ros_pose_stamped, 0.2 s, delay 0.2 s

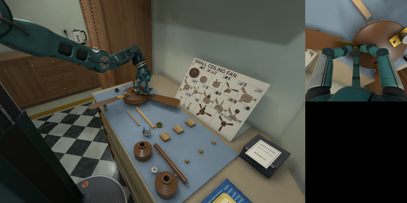R 424 403 89, -1 0 -100, -68 73 1, 23, tips 0 -20 151, 18 10 152, -17 10 151. Base. Camera 441 -378 566, 3 81 -58, 100 -6 -2
pose: {position: {x: 0.4244, y: 0.4032, z: 0.0892}, orientation: {x: 0.366, y: -0.930, z: -0.003, w: 0.003}}
gripper: {position: 0.0232}
thumb: {thumb_x: 0.0000, thumb_y: -0.0202, thumb_z: 0.1515}
index: {index_x: 0.0175, index_y: 0.0101, index_z: 0.1520}
middle: {middle_x: -0.0167, middle_y: 0.0096, middle_z: 0.1512}
base: {forward: 0.0000, left: 0.0000, turn_left: 0.000}

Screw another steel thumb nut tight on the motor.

pose: {position: {x: 0.4240, y: 0.4025, z: 0.0896}, orientation: {x: 0.715, y: -0.699, z: -0.003, w: 0.001}}
gripper: {position: 0.0262}
thumb: {thumb_x: 0.0000, thumb_y: -0.0214, thumb_z: 0.1516}
index: {index_x: 0.0195, index_y: 0.0114, index_z: 0.1520}
middle: {middle_x: -0.0187, middle_y: 0.0109, middle_z: 0.1512}
